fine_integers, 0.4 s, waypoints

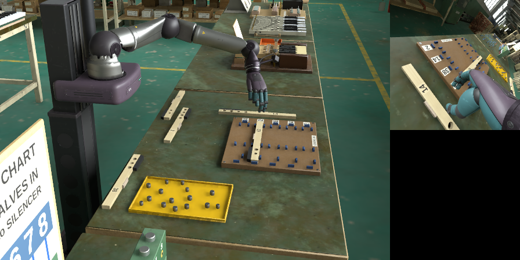R 619 213 877, 1 0 -100, 36 -93 0, 45, tips 15 17 124, 23 77 125, 6 77 125, -10 40 66, -22 39 59. Base. Camera 697 -1621 1621, -17 89 -42, 98 18 0
61862,21335,87717,30881,5730,78,4506,1466,1706,12442,2343,7703,12538,587,7720,12509,-978,4005,6586,-2171,3870,5935,0,0,0

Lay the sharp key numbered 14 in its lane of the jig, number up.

61726,25160,85767,31414,205,74,4541,1460,1719,12442,2341,7710,12535,582,7785,12523,-984,4069,6528,-2140,3882,5897,-3,-2,-1
